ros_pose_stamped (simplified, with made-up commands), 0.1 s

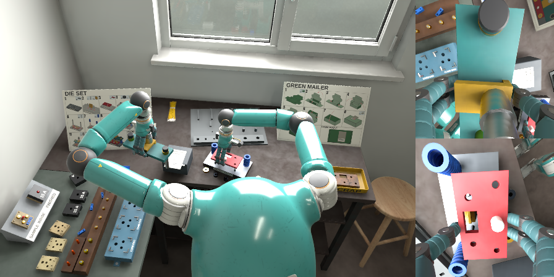R 506 1 833, -2 -1 -100, -83 55 1, 64, tips 0 -43 146, 12 38 146, -12 38 147. L 455 334 989, 0 0 -100, 84 -54 0, 65, tips 0 41 145, 12 -41 146, -12 -41 146. Base. Camera -543 214 1979, 71 -9 -69, -12 -99 1
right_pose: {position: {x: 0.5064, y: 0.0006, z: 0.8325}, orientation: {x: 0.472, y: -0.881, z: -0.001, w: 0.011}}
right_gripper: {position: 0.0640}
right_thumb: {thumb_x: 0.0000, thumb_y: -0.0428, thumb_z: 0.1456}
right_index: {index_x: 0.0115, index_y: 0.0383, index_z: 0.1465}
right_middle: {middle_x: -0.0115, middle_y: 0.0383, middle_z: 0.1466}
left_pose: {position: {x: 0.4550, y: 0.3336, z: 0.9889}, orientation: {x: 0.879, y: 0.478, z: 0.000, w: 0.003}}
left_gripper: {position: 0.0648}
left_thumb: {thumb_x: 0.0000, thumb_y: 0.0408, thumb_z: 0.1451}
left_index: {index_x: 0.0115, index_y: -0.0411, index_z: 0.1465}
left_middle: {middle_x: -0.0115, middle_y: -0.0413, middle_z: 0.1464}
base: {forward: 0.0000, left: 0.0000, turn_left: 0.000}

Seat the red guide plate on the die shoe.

right_pose: {position: {x: 0.5062, y: -0.0001, z: 0.8330}, orientation: {x: 0.472, y: -0.881, z: -0.002, w: 0.010}}
right_gripper: {position: 0.0490}
right_thumb: {thumb_x: 0.0000, thumb_y: -0.0172, thumb_z: 0.1407}
right_index: {index_x: 0.0115, index_y: 0.0176, index_z: 0.1426}
right_middle: {middle_x: -0.0115, middle_y: 0.0177, middle_z: 0.1427}
left_pose: {position: {x: 0.4542, y: 0.3330, z: 0.9940}, orientation: {x: 0.879, y: 0.478, z: 0.001, w: 0.003}}
left_gripper: {position: 0.0500}
left_thumb: {thumb_x: 0.0000, thumb_y: -0.0060, thumb_z: 0.1262}
left_index: {index_x: 0.0115, index_y: -0.0011, index_z: 0.1354}
left_middle: {middle_x: -0.0115, middle_y: -0.0003, middle_z: 0.1335}
base: {forward: 0.0000, left: 0.0001, turn_left: 0.000}
